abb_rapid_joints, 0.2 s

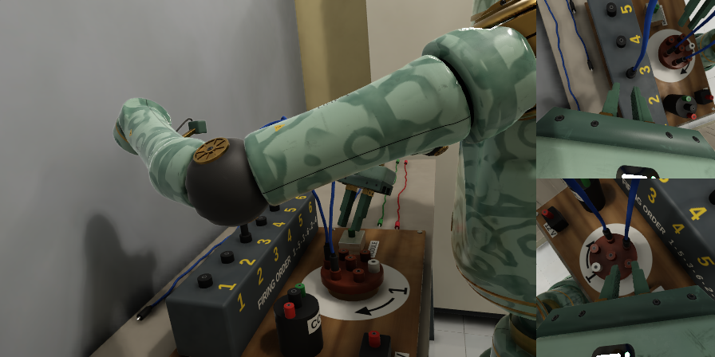R joints 43 29 -65 131 71 -100 39, 341 -4 927, 22 47 -85, 95 -31 8, 21. L joints 76 31 -61 71 133 -112 -38, 545 149 1004, -17 -47 -86, -93 36 -2, 21. Torso joints 351. Base. Camera 79 715 1266, 50 -82 -29, -87 -48 -14
T_ROB_R: MoveAbsJ [42.7,29.1,-64.5,131.4,71.2,-99.8,39.2], vmax, fine, tool0;
T_ROB_R: g_MoveTo 21.1;
T_ROB_L: MoveAbsJ [75.6,31.3,-61.3,71.2,133.2,-112.2,-38.5], vmax, fine, tool0;
T_ROB_L: g_MoveTo 21.2;
Set_torso [351.2];
Set_base [0.0,0.0,0.0];

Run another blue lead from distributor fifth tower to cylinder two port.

T_ROB_R: MoveAbsJ [48.5,34.0,-64.9,130.3,82.0,-106.2,37.1], vmax, fine, tool0;
T_ROB_L: MoveAbsJ [80.1,28.9,-64.8,71.2,128.9,-114.9,-34.6], vmax, fine, tool0;
Set_base [0.1,-0.1,0.0];
